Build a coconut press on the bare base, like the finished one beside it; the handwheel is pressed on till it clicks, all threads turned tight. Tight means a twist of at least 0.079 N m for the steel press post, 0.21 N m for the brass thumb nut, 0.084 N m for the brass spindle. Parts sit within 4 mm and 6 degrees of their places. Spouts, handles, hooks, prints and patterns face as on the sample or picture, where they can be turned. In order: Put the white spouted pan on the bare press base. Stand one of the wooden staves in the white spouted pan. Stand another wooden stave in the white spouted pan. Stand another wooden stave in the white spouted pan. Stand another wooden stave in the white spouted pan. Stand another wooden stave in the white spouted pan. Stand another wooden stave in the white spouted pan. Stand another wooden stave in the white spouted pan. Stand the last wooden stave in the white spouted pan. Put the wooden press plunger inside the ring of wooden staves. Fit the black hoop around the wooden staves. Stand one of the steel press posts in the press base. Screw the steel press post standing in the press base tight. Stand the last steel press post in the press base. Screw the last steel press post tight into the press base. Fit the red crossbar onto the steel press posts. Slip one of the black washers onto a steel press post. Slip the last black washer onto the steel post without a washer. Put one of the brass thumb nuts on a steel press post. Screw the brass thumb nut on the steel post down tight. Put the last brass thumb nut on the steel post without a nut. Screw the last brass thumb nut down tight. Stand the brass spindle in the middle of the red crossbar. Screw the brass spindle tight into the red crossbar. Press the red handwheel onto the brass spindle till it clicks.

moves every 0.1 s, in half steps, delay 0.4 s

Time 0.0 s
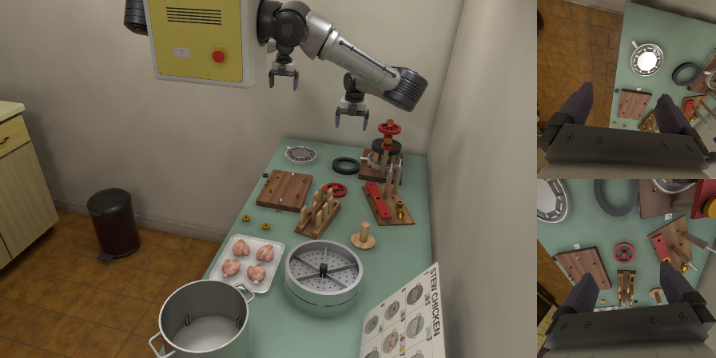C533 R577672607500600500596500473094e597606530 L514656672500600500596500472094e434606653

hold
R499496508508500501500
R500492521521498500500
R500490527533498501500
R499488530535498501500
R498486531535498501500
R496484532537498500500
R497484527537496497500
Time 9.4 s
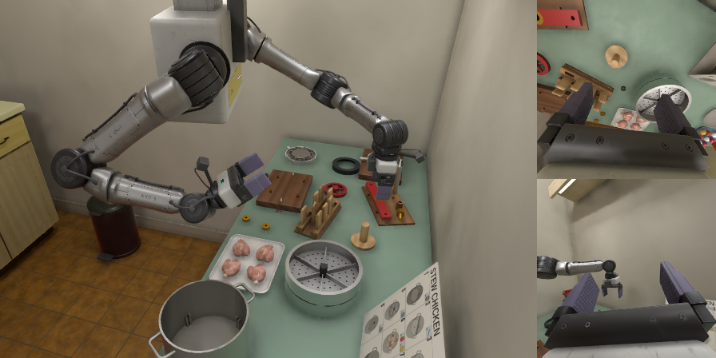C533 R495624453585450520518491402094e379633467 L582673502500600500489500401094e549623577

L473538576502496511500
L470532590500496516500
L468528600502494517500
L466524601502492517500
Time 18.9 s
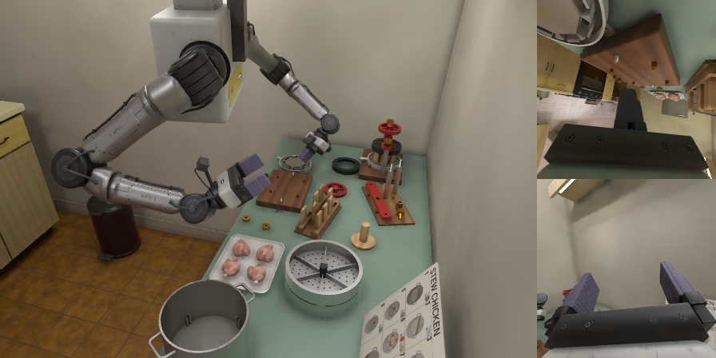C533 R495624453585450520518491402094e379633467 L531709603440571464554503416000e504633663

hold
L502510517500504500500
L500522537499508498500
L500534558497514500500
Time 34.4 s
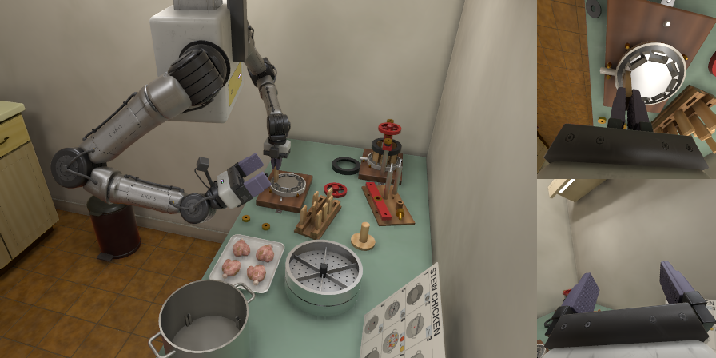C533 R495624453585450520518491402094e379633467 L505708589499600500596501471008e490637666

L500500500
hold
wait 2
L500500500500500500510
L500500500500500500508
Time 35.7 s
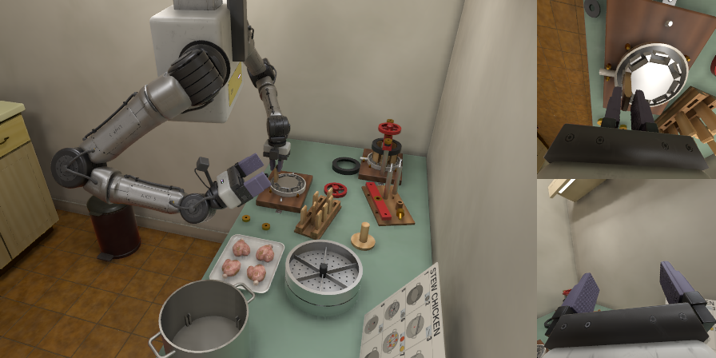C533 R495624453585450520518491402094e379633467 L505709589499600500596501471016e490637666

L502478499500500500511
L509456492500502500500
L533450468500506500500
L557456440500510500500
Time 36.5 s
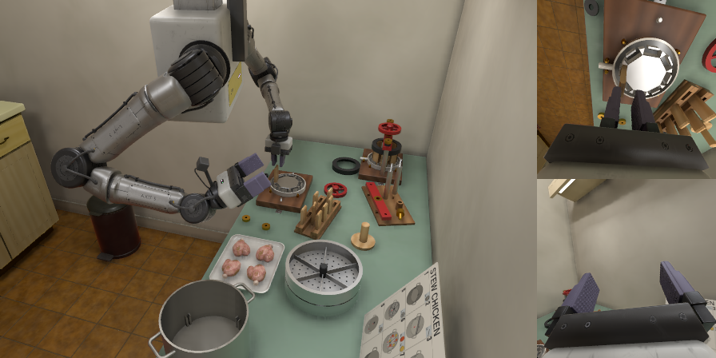C533 R495625453585450520518491402094e379633467 L510700585499600500595501468027e496639661

L573520423500514500500e554524419
L569530427500514497500e545520421
L551542445499510498500e528516438
L534548465499506498500
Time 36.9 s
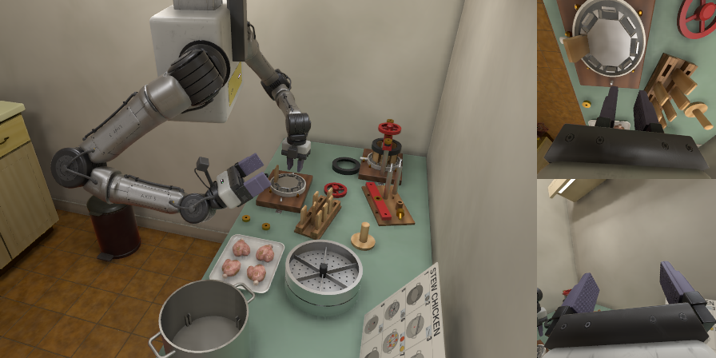C533 R495625453585450520518491402094e379633467 L527698567499600500591501459027e510647644

L515532487
hold
L498502501500500500500
L500500500
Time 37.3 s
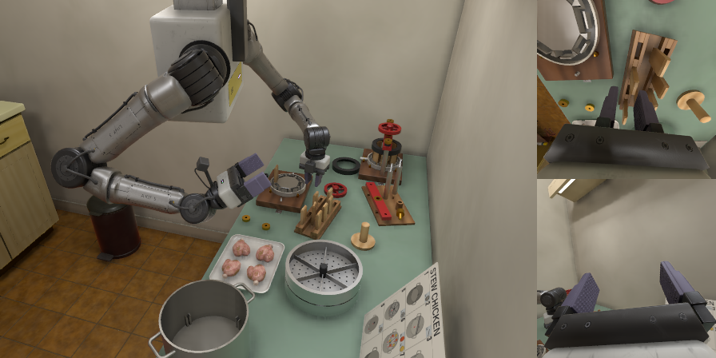C533 R495624453585450520518491402094e379633467 L540705553499600500587501451027e517651630

L500502500
L500514500
L497528500
L499530498
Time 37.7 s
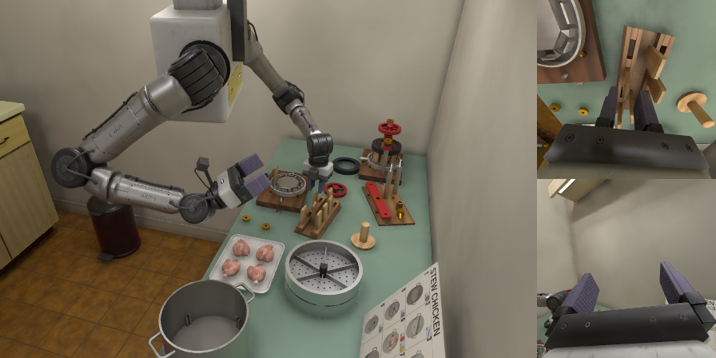C533 R495625453585450520518491402094e379633467 L541708552500600500587500450027e517651629

L500524500
hold
hold
L500500500500498500473
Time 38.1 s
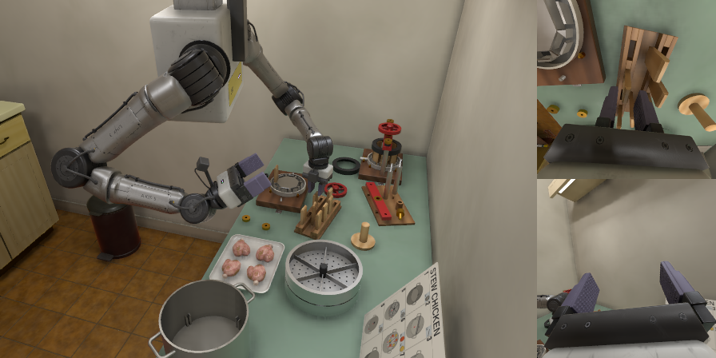C533 R495624453585450520518491402094e379633467 L541712552500600500587500450027e516653629

hold
L500500500500500500500
hold
hold
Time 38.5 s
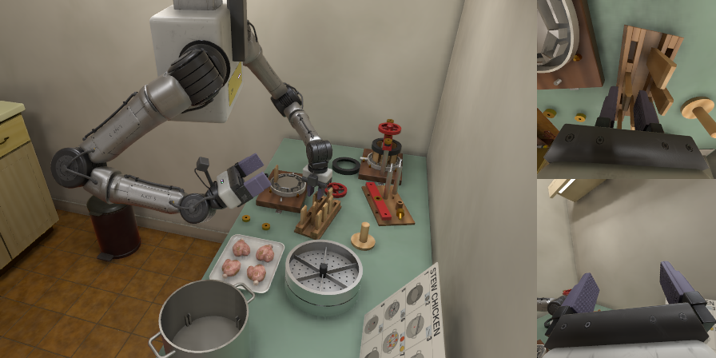C533 R495624453585450520518491402094e379633467 L541714552500600500587500450027e515653628

hold
hold
hold
hold
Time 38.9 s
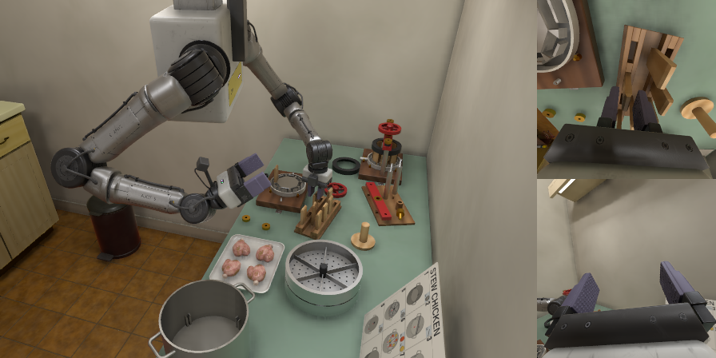C533 R495624453585450520518491402094e379633467 L541714552500600500587500450016e515653628

hold
L500476500
L498452501500502500500
L491442508500514500500e518478521
L482444516500526500500
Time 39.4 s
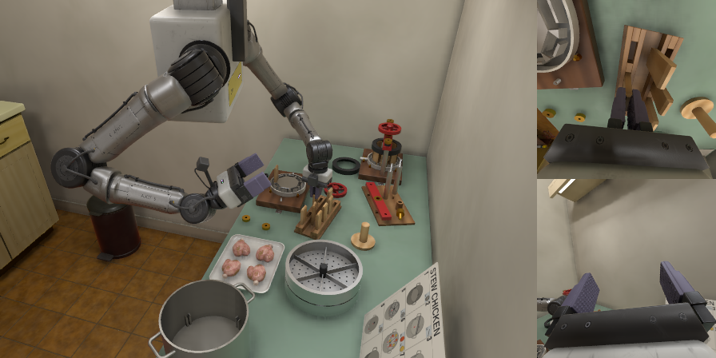C533 R495624453585450520518491402094e379633467 L541714552500600500587500450008e515653628

L476458521501534502500
L475474520501536502500
L475484520500538500500
L474486522500538500500
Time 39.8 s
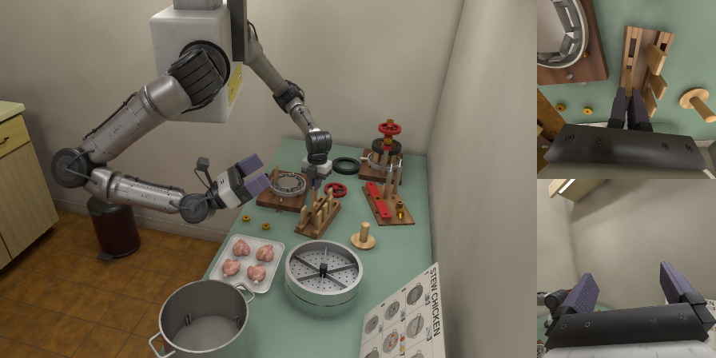C533 R495624453585450520518491402094e379633467 L539703554500600500581500442008e518649633

L474490522500536500500
L473492521498536501500
L473494521500538503500
L474494522501538502500e504478523
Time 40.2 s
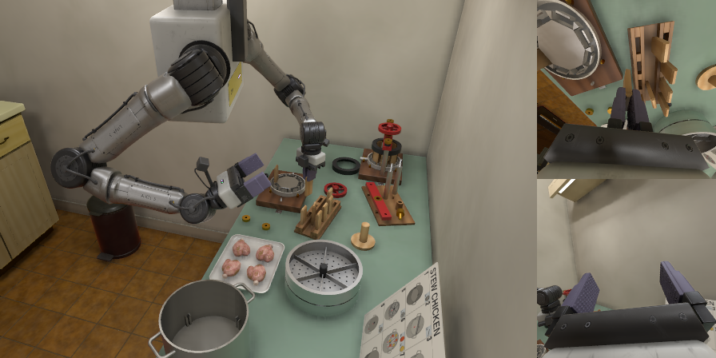C533 R495624453585450520518491402094e379633467 L533698559500600500561500421008e519645639

L473496521500536500500e504478523
L474498522500536500500
L474500522500536500500
L475500520500536500500
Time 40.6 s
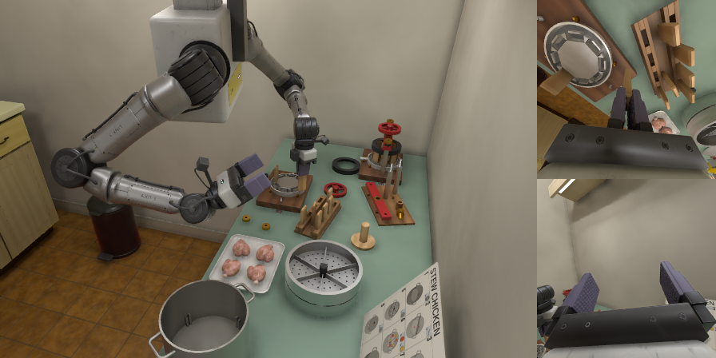C533 R495624453585451520518491402094e379633467 L527697563500600500537500407008e519641644

L473502521500536500500
L473504521500536500500
L474508522500536500500
L476512521500536500500
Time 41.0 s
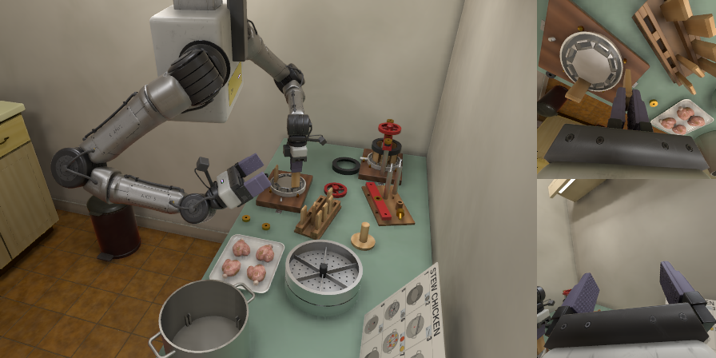C533 R495624453585450520518491402094e379633467 L521697568500600500510500400008e518638649

L479520518501532502500
L483524514500524500500
L490516506500512500500
hold
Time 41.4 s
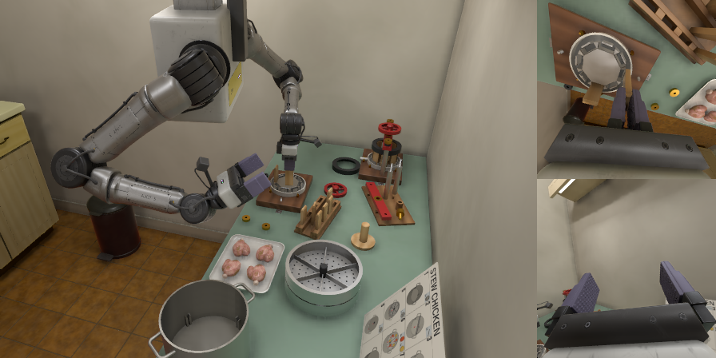C533 R495624453585450520518491402094e379633467 L516698573500600500482500402008e516635653

hold
hold
hold
L501502502
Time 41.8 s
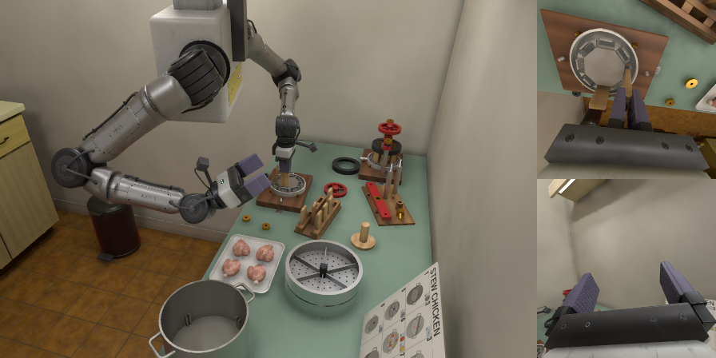C533 R495624453585450520518491402094e379633467 L513702575500600500471500404008e515635654

L501506502
L500510500
L499512498e505500496
L500512500
L501510502
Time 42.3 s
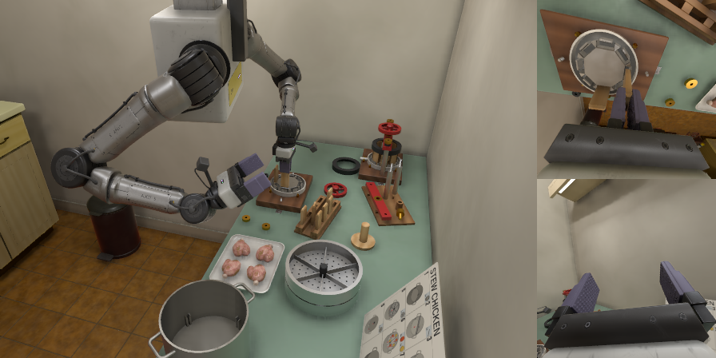C533 R495624453585450520518491402094e379633467 L513702575500600500471500404008e515635654

L498510501
L499512498
L500512500
L500510500
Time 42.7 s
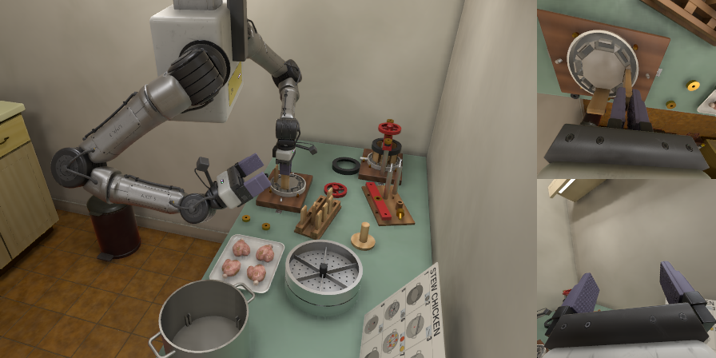C533 R495624453585450520518491402094e379633467 L513705575500600500471500404008e516635653

L500510500
L500512500
hold
L500504500
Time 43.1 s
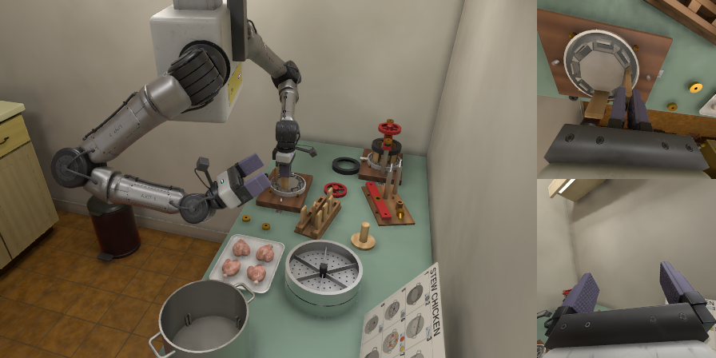C533 R495624453585450520518491402094e379633467 L513707575500600500471500404008e515636652

L500502500
hold
hold
hold
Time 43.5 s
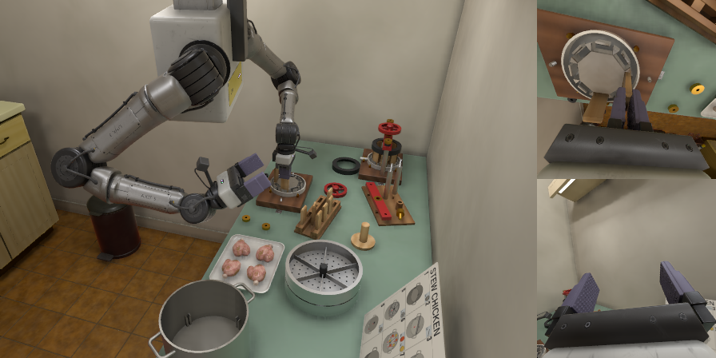C533 R495624453585450520518491402094e379632467 L513709575500600500471500404008e515637652

hold
L500502500500500500510
L500502500500500500508
hold
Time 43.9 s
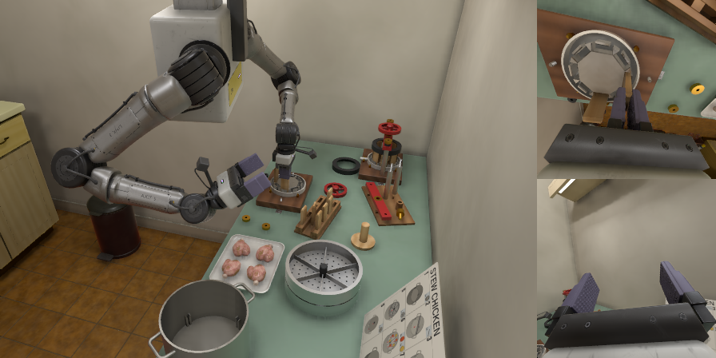C533 R495625453585450520518491402094e379633467 L513709575500600500471500404008e515637652

hold
hold
hold
hold
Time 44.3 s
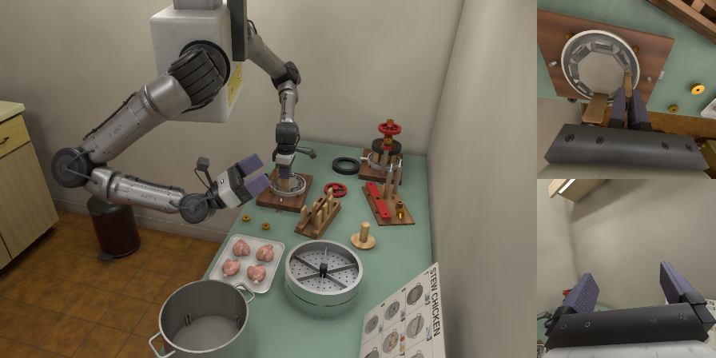C533 R495625453585450520518491402094e379633467 L513709575500600500471500404012e515637652

hold
hold
hold
hold
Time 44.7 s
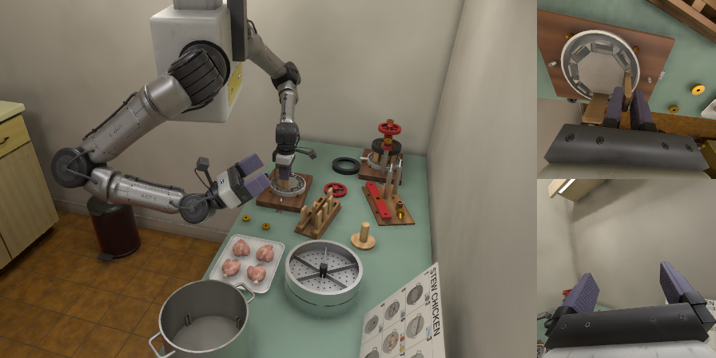C533 R495624453585450520518491402094e379633467 L513709575500600500471500404016e515637652

hold
L502478499500498500511
L505456496500494500500
L519454489500484500500
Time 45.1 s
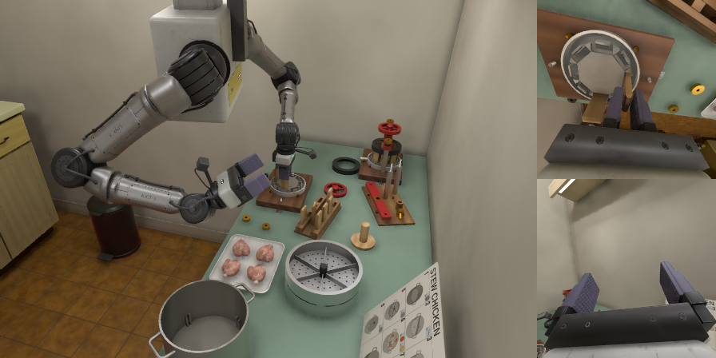C533 R495624453585450520518491402094e379633467 L513709575500600500471500404016e515637652

L531464478500470500500
L538476470500464500500
L539486471500464500500
L539490471500464500500e517510474
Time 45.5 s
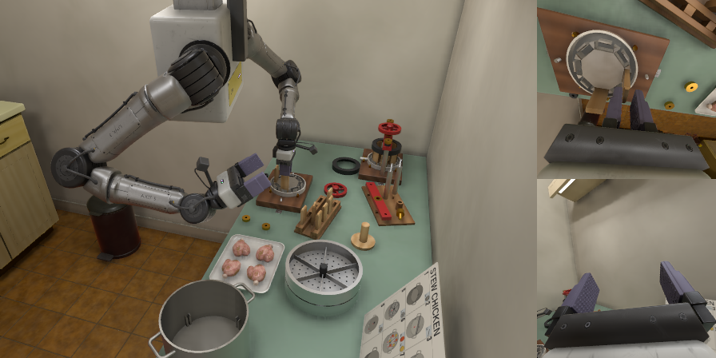C533 R495625453585450520518491402094e379633467 L515702574500600500477500403023e516635653

L537492473500464500500e519508473
L538494470500464500500
L536498471500464500500
L537500473500464500500
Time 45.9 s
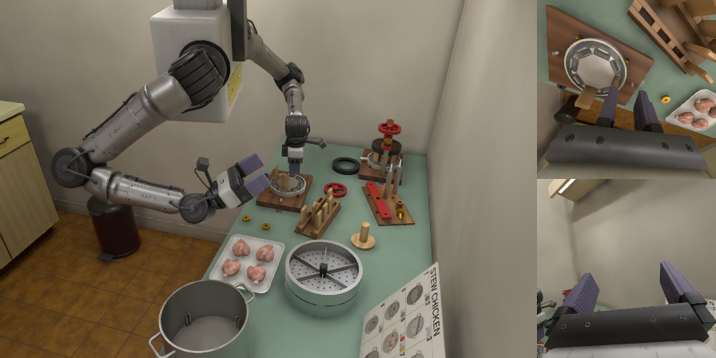C533 R495625453585450520518491402094e379633467 L523698567500600500505500400027e519638648

L537502473500464500500
L537504473502464499500
L537504473500464497500
L539506471499464498500
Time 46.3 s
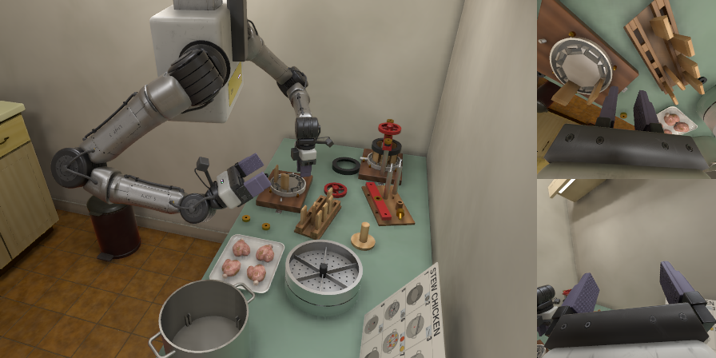C533 R495624453585450520518491402094e379633467 L532697561499600500532500405027e522641641

L539508471500464500500
L537510473500464500500
L536514471500464500500e508512467
L537520473500464500500e508512464
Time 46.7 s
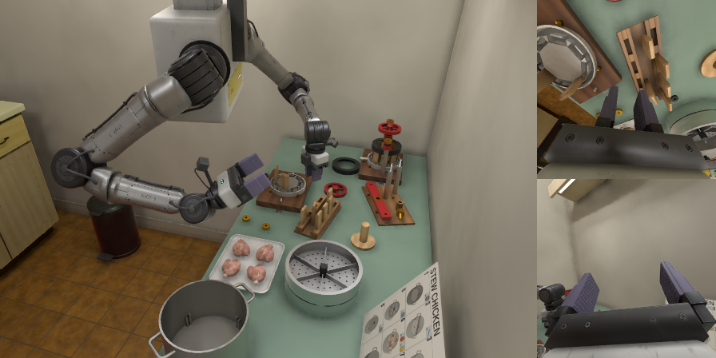C533 R495624453585450520518491402094e379633467 L540698555500600500557500418027e523644634

L537524473499464498500e503514463
L528534478499470498500
L521538484500480500500
L512524492500490500500
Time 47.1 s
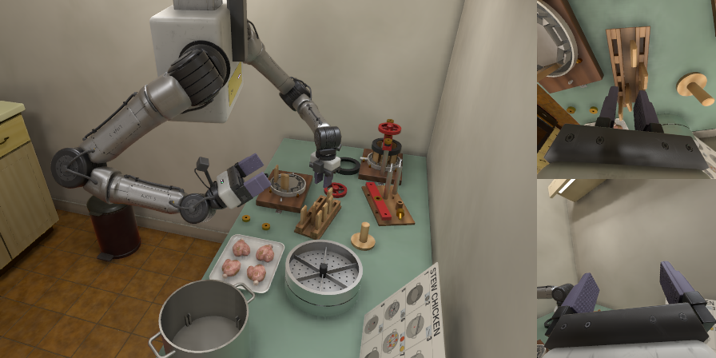C533 R495624453585450520518491402094e379633467 L548701549499600500577501436027e524647626

L504508499
L500500500
hold
hold
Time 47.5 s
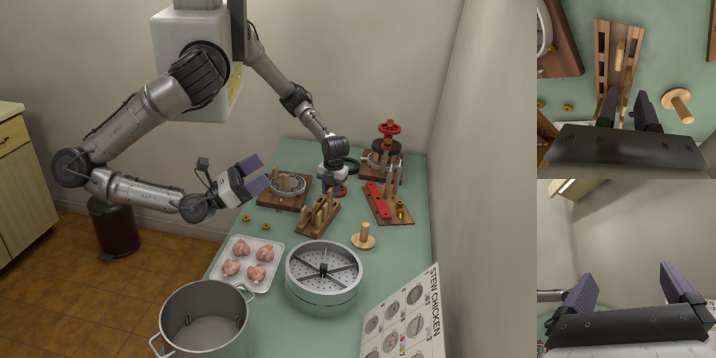C533 R495624453585450520518491402094e379633467 L553708545499600500587501450027e524650620

hold
L500516500
L500530500
L497530500
L499522498
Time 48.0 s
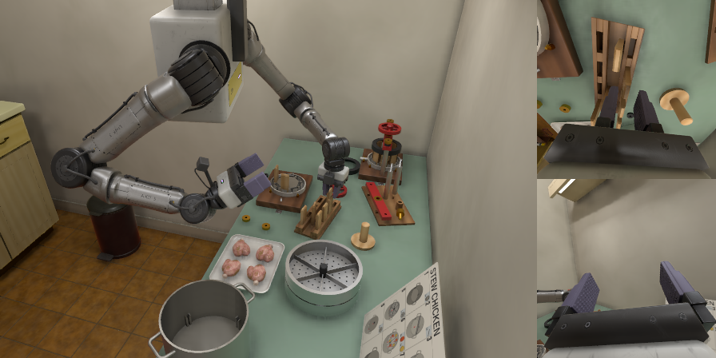C533 R495624453585450520518491402094e379633467 L553708545499600500587500450027e524650620

L500512500
hold
hold
L501500502502500499473
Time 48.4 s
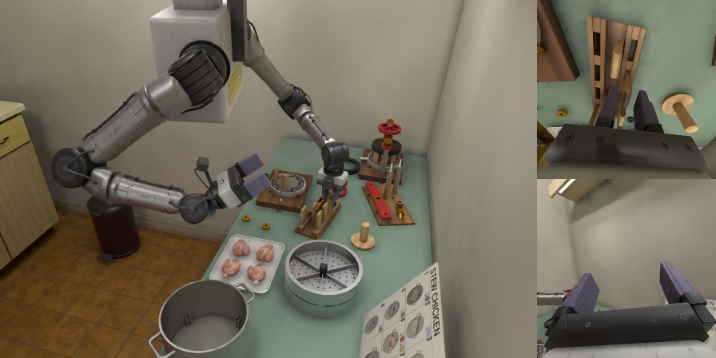C533 R495624453585450520518491402094e379633467 L553714545499600500587500450027e522652619

hold
hold
hold
hold
hold
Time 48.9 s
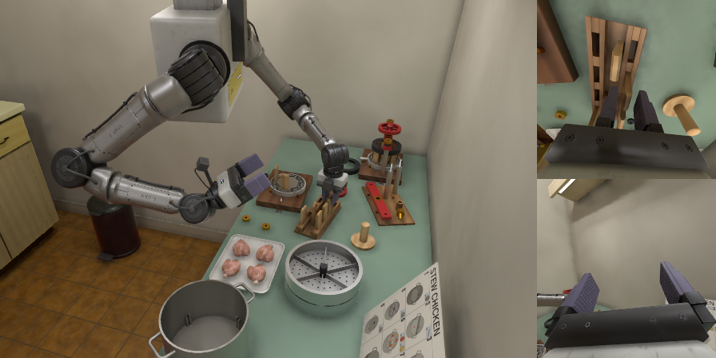C533 R495624453585450520518491402094e379633467 L553714545500600500587500450027e522652619

hold
hold
hold
hold
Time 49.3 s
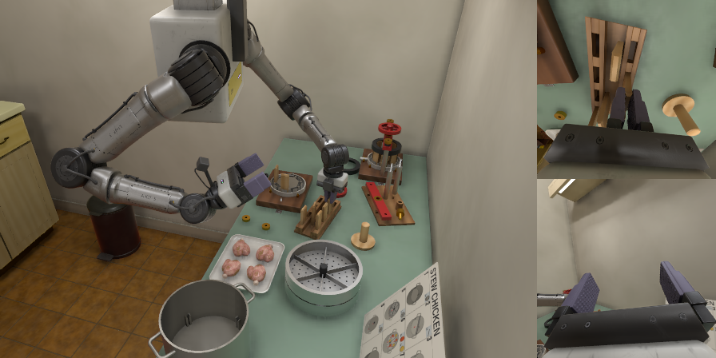C533 R495624453585450520518491402094e379633467 L553714545500600501587500450009e522652619

L500480500
L500456500
L500430500e517480517
L498414501e523476517
L495410510500498500500e517476522
L484418522498496501500e509480532
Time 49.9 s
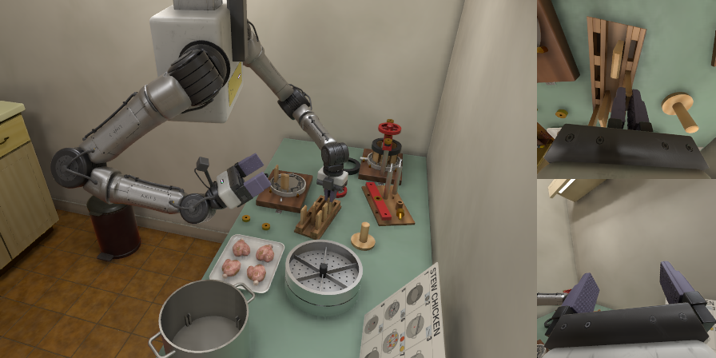C533 R495624453585450520518491402094e379633467 L553710545500600500587500450008e523651620

L468444546500492500500e489486552
L454472572501488502500e467490571
L445492583501486502500e453490580
L445504583501486502500e449488582
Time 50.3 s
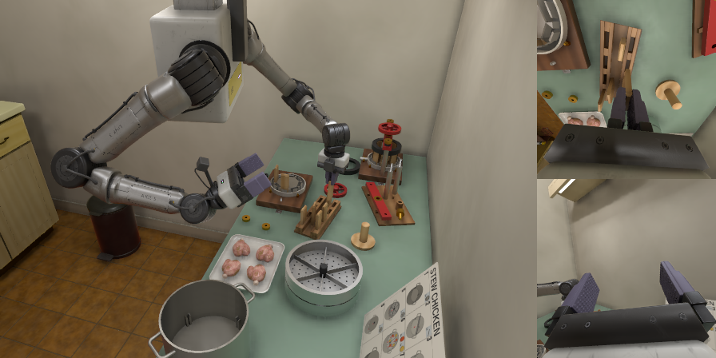C533 R495624453585450520518491402094e379633467 L552691547500600500587499451008e526646625

L445516580500486500500e445484580
L446524579500486500500
L451538575501488502500
L459548565501488502500
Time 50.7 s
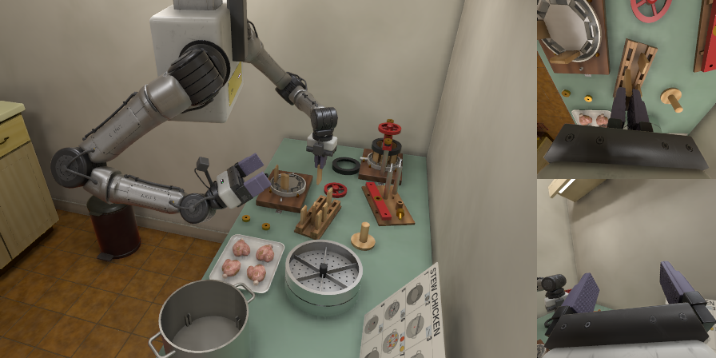C533 R495625453585451520518491402094e379633467 L541688564500600500592500460008e517644642

L471550543500492500500
L486544520
L497526505
hold
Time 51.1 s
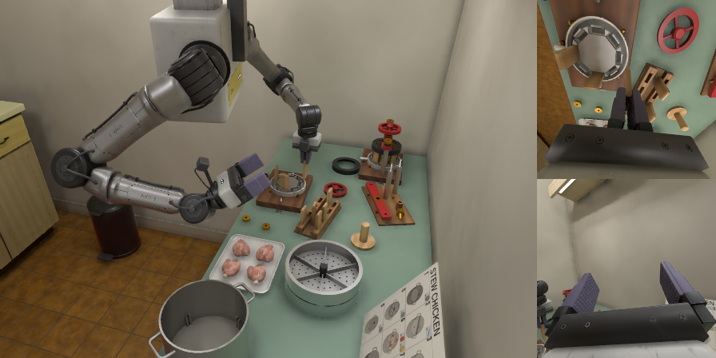C533 R495624453585451520518491402094e379633467 L530695580500600501595501469008e504640657

L500500500
hold
hold
L500504500
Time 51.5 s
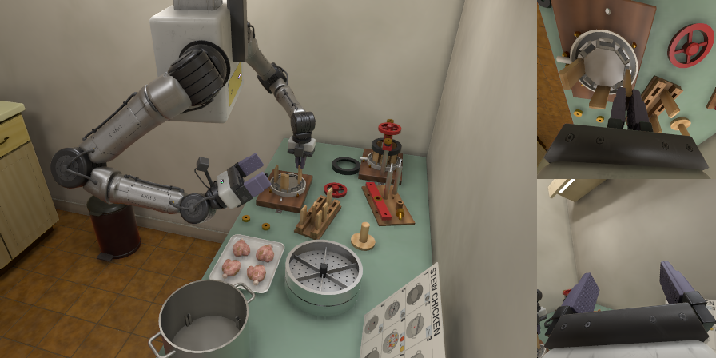C533 R495624453585451520518491402094e379633467 L528701583500600500596500471008e501640658

L500508500
L500510500
L500510500
L500510500
L500512500
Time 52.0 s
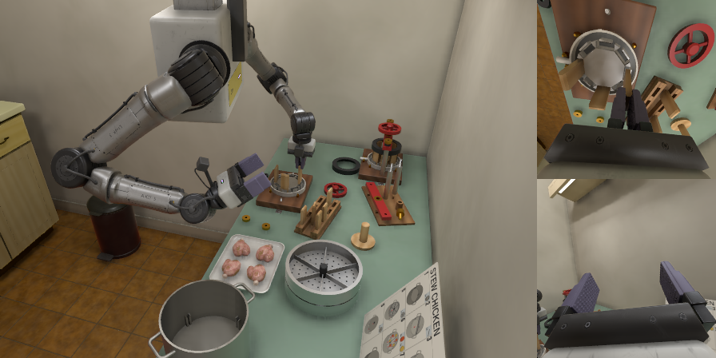C533 R495624453585450520518491402094e379633467 L528702583500600500596500471008e501640658

L500512500
L500510500
L500510500
L500512500
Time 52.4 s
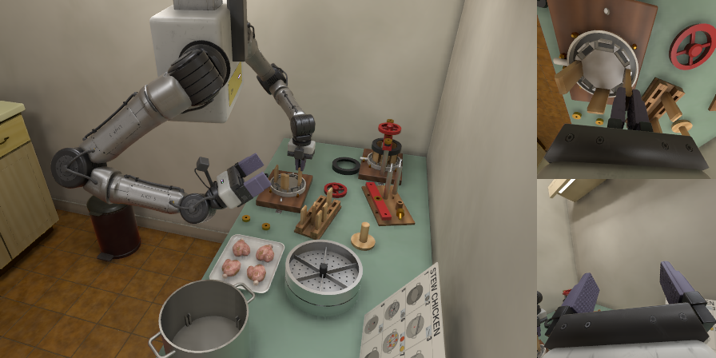C533 R495624453585450520518491402094e379633467 L528705583500600500596500470008e501641657

L500512500
L500512500
L500508500
hold
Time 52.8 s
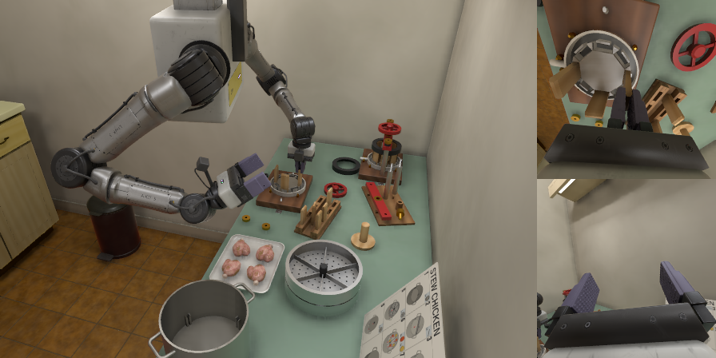C533 R495624453585450520518491402094e379633467 L528707583500600500596500470008e500642657

hold
hold
hold
hold
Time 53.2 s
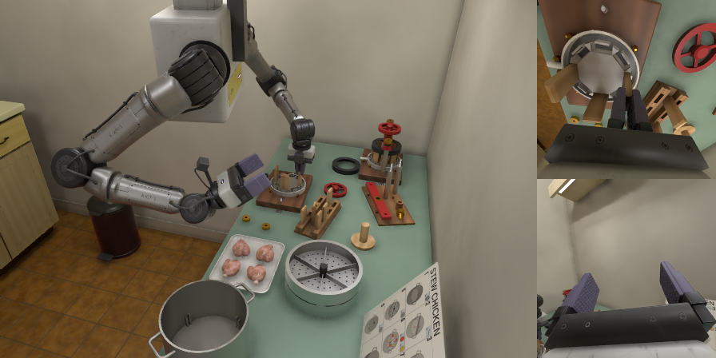C533 R495624453585450520518491402094e379633467 L528709583500600500596500470008e500643656

L500502500501500502510
L500502500501500502508
hold
L498502501
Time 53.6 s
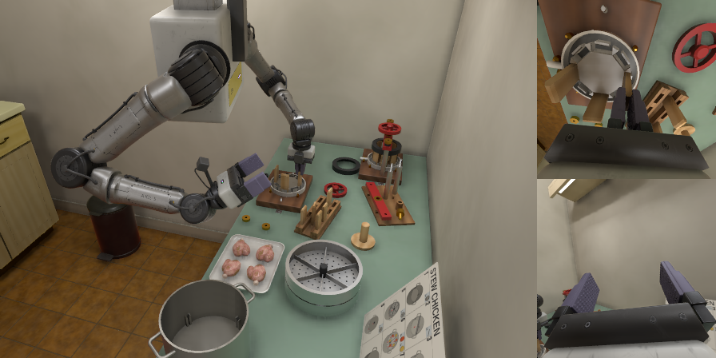C533 R495625453585450520518491402094e379633467 L528709583500600500596500470008e500643656

hold
hold
hold
hold
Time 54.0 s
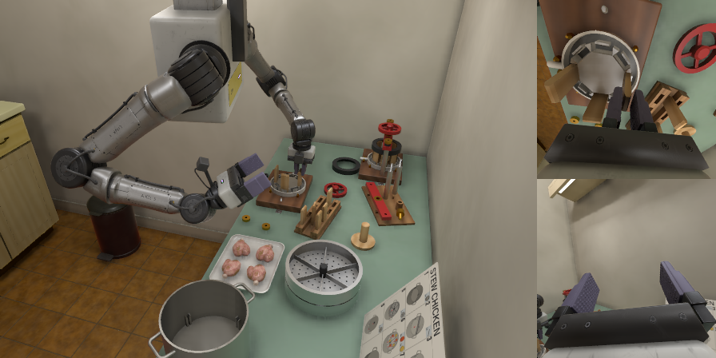C533 R495625453585450520518491402094e379633467 L528709583499600501596501470016e500643656

hold
hold
hold
hold
